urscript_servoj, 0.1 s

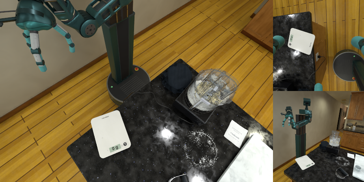R joints 88 68 98 45 -111 164, 202 -523 424, 23 -25 -94, -78 53 -33, 132, tips 0 -76 153, 64 37 153, -64 37 153. Torso joints 746. Camera 627 -529 824, -29 32 -90, 66 75 5
servoj([1.5408, 1.1904, 1.7077, 0.7874, -1.9350, 2.8626])
rq_move(27)
set_thumb([0.000, -0.076, 0.153])
set_index([0.064, 0.037, 0.153])
set_middle([-0.064, 0.037, 0.153])
set_torso([0.746])

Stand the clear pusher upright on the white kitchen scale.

servoj([1.5042, 1.1190, 1.8550, 0.9401, -1.8958, 2.8938])
rq_move(49)
set_thumb([0.000, -0.068, 0.155])
set_index([0.054, 0.031, 0.155])
set_middle([-0.054, 0.031, 0.155])
